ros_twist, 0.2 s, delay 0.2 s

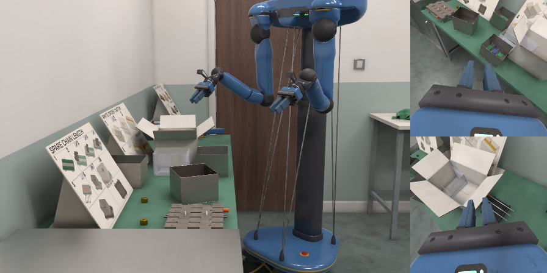R 485 -291 259, 81 10 -58, 13 -99 1, 19. L 484 289 266, 81 -9 -57, -11 -99 0, 25. Base. Camera 1819 1540 512, -60 -78 -19, -79 61 -1

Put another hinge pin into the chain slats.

right_twist: {linear: {x: 0.019, y: -0.119, z: -0.202}, angular: {x: -0.08, y: 0.20, z: 0.82}}
right_gripper: {position: 0.019}
left_twist: {linear: {x: 0.000, y: 0.000, z: 0.000}, angular: {x: 0.00, y: 0.00, z: 0.00}}
left_gripper: {position: 0.025}
cmd_vel: {linear: {x: 0.000, y: 0.000}, angular: {z: 0.00}}
